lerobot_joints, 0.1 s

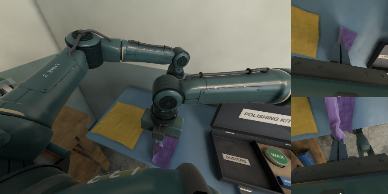R joints 100 7 -94 114 98 -83 105, 291 46 179, 0 0 -100, 2 -100 0, 2. L joints 103 16 -106 80 104 -80 62, 507 48 179, 0 0 -100, 2 -100 0, 2. Torso joints 434. Base. Head 20 41. Camera 108 29 530, 71 26 -66, 35 -94 0
{"right_j1.pos": 99.9, "right_j2.pos": 6.6, "right_j3.pos": -94.5, "right_j4.pos": 113.8, "right_j5.pos": 97.7, "right_j6.pos": -83.2, "right_j7.pos": 105.5, "right_grip.pos": 2, "left_j1.pos": 103.0, "left_j2.pos": 16.3, "left_j3.pos": -106.0, "left_j4.pos": 80.4, "left_j5.pos": 104.2, "left_j6.pos": -80.4, "left_j7.pos": 62.1, "left_grip.pos": 2, "t1.pos": 434.3, "forward.pos": 0.0, "left.pos": 0.0, "turn_left.pos": 0.0, "pan.pos": 20.2, "tilt.pos": 41.3}

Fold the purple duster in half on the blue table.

{"right_j1.pos": 96.7, "right_j2.pos": 0.4, "right_j3.pos": -97.6, "right_j4.pos": 108.6, "right_j5.pos": 93.7, "right_j6.pos": -80.6, "right_j7.pos": 106.7, "right_grip.pos": 0, "left_j1.pos": 100.9, "left_j2.pos": 20.9, "left_j3.pos": -108.4, "left_j4.pos": 83.8, "left_j5.pos": 101.7, "left_j6.pos": -77.1, "left_j7.pos": 60.8, "left_grip.pos": 0, "t1.pos": 434.5, "forward.pos": 0.0, "left.pos": -0.1, "turn_left.pos": 0.0, "pan.pos": 20.0, "tilt.pos": 41.3}
